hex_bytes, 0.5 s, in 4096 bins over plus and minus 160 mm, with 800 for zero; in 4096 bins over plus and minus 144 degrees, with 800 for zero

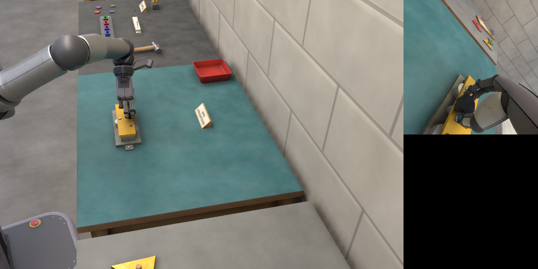R -224 765 1130, 0 100 0, 8 0 -100, 30, tips 12 18 104, 21 60 105, 5 61 105, -8 36 47. Base. Camera 830, 1 60 80, 100 -1 0

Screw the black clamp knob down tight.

80280180280080392CD01800800800800800800800800800800800800800800800
